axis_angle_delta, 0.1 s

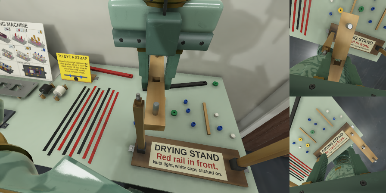R 441 -149 1250, 0 -1 -100, -26 -96 1, 46. L 311 81 1172, 0 0 -100, 34 -94 0, 27. Base. Head 24 50. Camera 152 32 1327, 58 26 -77, 41 -91 0

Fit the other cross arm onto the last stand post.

right position: 0.0 0.0 0.0
left position: -2.2 -0.3 -0.2; rotation: 0.10 0.05 -0.99 4.5; gripper: 1.7
base: 0.0 0.0 0.0
